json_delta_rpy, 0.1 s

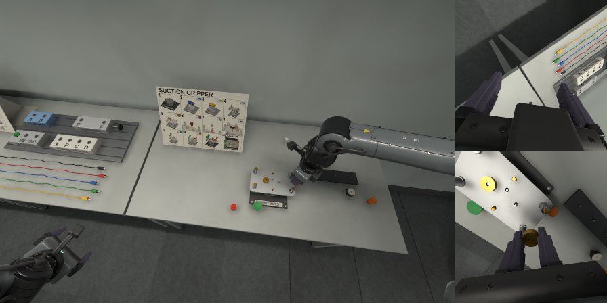R 412 -333 174, 0 -1 -100, 52 -86 0, 25. L 348 423 243, 41 24 -88, 73 49 47, 94. Base. Camera 224 -15 848, 47 -11 -87, -22 -98 0

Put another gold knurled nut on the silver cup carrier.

{"right": {"position": {"x": 6.5, "y": 11.8, "z": -9.4}, "rotation": {"roll": -0.1, "pitch": 0.1, "yaw": 10.6}, "grip": 0.00}}
